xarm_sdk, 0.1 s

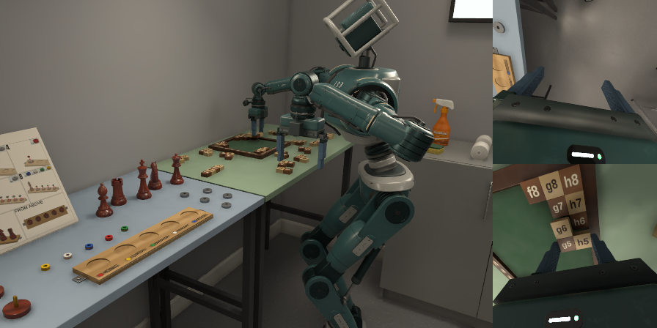R 407 -506 855, -1 1 -100, -48 -88 -1, 58. L 266 439 1013, 0 1 -100, -86 50 0, 110. Base. Camera 353 1590 1373, 5 -95 -31, -100 -6 2
right.set_servo_cartesian([407.2, -505.9, 855.5, -179.6, 0.8, -28.7])
right.set_gripper_position(451)
left.set_servo_cartesian([265.7, 438.5, 1012.8, 179.8, 0.3, -120.2])
left.set_gripper_position(850)
base.move(0.0, 0.0, 0.0)

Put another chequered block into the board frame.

right.set_servo_cartesian([406.8, -505.0, 852.5, -179.6, 0.8, -28.7])
right.set_gripper_position(365)
base.move(-0.1, 0.0, 0.0)
